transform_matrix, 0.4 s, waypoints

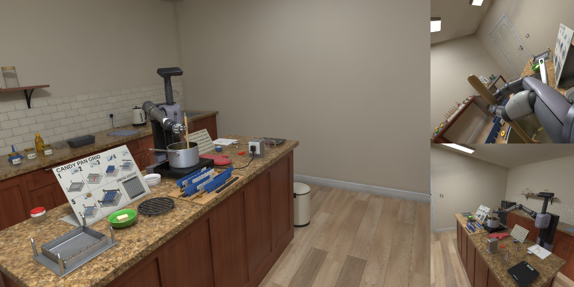R 768 -267 294, 86 51 -5, 51 -86 -4, 10, tips 15 24 105, 23 46 105, 8 46 105, -9 37 46. Base. Camera 2352 -1130 657, -80 54 -26, 58 81 -8
matrix: 0.065 0.505 0.860 0.768 -0.004 -0.862 0.507 -0.267 0.998 -0.036 -0.054 0.294; gripper: 0.010; thumb: 0.015 0.024 0.105; index: 0.023 0.046 0.105; middle: 0.008 0.046 0.105; ring: -0.009 0.037 0.046
base: 0.000 0.000 0.000

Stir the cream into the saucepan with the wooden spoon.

matrix: 0.064 0.502 0.862 0.682 -0.004 -0.864 0.504 -0.249 0.998 -0.036 -0.053 0.295; gripper: 0.000; thumb: 0.017 0.054 0.093; index: 0.018 0.034 0.100; middle: 0.004 0.034 0.099
